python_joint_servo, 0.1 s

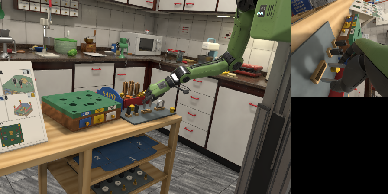R joints -23 30 102 -29 -19, 397 -371 875, 31 -56 -77, 87 49 -1, 28, tips 15 17 124, 16 75 125, 6 45 63, -10 44 55. Torso joints 864. Base. Camera 726 715 1225, -26 -92 -28, -96 24 12
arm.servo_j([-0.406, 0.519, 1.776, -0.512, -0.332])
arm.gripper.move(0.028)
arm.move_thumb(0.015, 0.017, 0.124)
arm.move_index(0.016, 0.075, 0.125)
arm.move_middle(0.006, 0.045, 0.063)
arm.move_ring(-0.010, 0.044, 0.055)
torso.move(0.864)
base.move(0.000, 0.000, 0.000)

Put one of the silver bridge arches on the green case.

arm.servo_j([-0.434, 0.576, 1.822, -0.545, -0.265])
arm.gripper.move(0.013)
arm.move_thumb(0.016, 0.039, 0.120)
arm.move_index(0.017, 0.053, 0.120)
